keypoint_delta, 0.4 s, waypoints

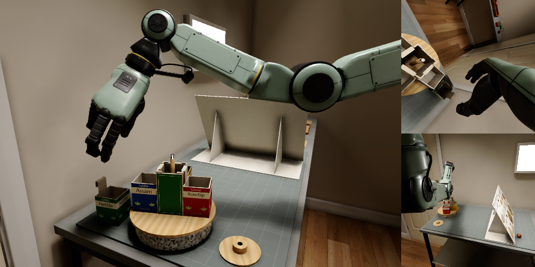R -194 159 529, -39 86 33, -27 24 -93, 76, tips 19 9 149, 31 104 150, 8 104 150, -14 49 80. Base. Camera 375, 0 26 97, 100 0 0

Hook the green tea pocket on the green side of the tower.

R500576500500499505498501496t500500500i500500500m500500500r500500500 B500500500
